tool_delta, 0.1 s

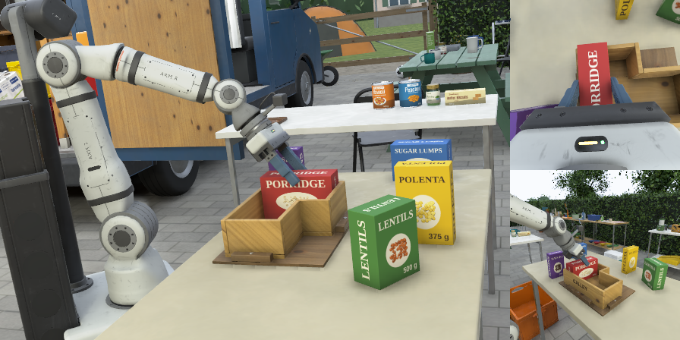R 51 336 1307, 56 80 -21, -36 0 -93, 57. Base. Camera 442, -3 23 97, 99 12 0

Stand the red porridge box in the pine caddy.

R498500501500500500495 B500500500
